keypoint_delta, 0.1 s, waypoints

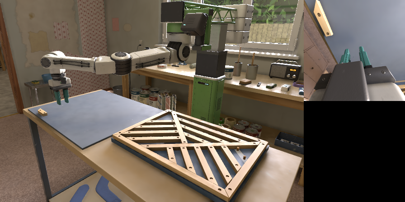R -474 383 1028, 1 100 0, 68 0 73, 31. Base. Camera 468, 0 35 94, 100 0 0

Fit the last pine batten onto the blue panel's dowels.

R487500509499501500499501500 B500501500
